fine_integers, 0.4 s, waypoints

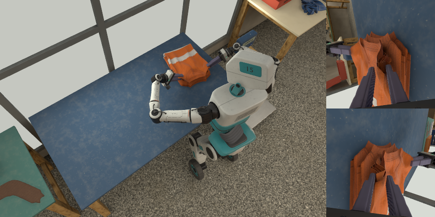R 494 -129 82, 6 86 -50, 7 50 87, 25. L 501 131 83, 6 -87 -50, -7 49 -87, 24. Base. Camera -464 851 1684, 42 -25 -87, -47 -88 3
49447,-12917,8168,1401,27010,15631,2456,50083,13059,8268,-1404,27037,-15697,2411,0,0,0

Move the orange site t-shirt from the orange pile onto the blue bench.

49375,-13191,7641,1401,27010,15631,1160,49985,13446,7707,-1404,27037,-15697,1215,-4,0,0
